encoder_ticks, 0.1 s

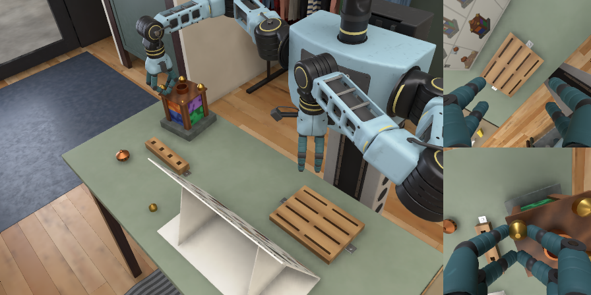R joints 79 116 -79 111 -85 89 5, 279 -552 177, 0 0 -100, -99 17 0, 17, tips 19 -15 131, 19 18 130, -19 6 127, -19 -6 127. L joints 98 29 -75 135 -71 98 -33, 252 51 251, 0 0 -100, -78 -63 0, 79, tips 19 48 131, 19 -48 131, -19 -48 131, -19 48 131. Torso joints 730. Base. Camera 802 453 895, -44 -60 -67, -75 65 -10
2946,3368,1145,3306,1076,3060,2100,17,19,-15,131,19,18,130,-19,6,127,-19,-6,127,3163,2381,1193,3586,1235,3163,1672,79,19,48,131,19,-48,131,-19,-48,131,-19,48,131,730,0,0,2048

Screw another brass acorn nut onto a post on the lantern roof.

2944,3370,1139,3308,1074,3052,2100,2,19,-2,126,19,-2,122,-19,-2,124,-19,2,123,3163,2381,1193,3587,1235,3163,1672,80,19,48,131,19,-48,131,-19,-49,131,-19,49,131,730,0,0,2048
